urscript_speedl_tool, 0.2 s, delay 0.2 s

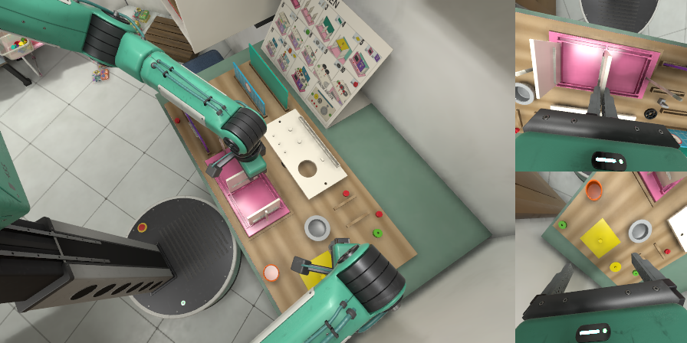R 133 629 -5, 0 100 0, 2 0 100, 110. L -64 690 264, -5 100 -3, -51 0 86, 5. Base. Camera 1620, -5 93 35, 100 6 0

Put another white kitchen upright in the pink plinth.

speedl(in_tool([0.000, 0.000, 0.000, 0.00, 0.00, 0.00]), a=5) # right
rq_move(0) # right
speedl(in_tool([-0.010, 0.000, 0.011, -0.01, -0.02, 0.00]), a=5) # left
rq_move(255) # left
set_base([0.000, 0.000, 0.00])
